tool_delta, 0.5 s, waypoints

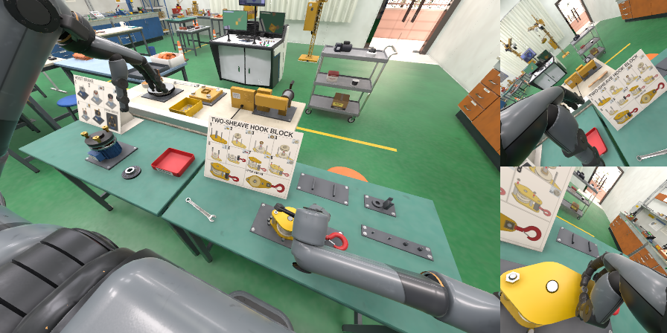R 200 568 250, -1 100 1, 72 0 69, 2, tips 17 32 107, 25 56 109, 6 45 65, -14 43 58. L -273 191 425, 0 100 0, -40 0 -92, 96, tips 17 13 122, 29 -106 123, 6 -107 125, -18 -107 121. Base. Camera 1437, 0 73 68, 100 0 0

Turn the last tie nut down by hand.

R503502500501500425509t500493501i501509500m500500501r500499500 L500500500 B500500500
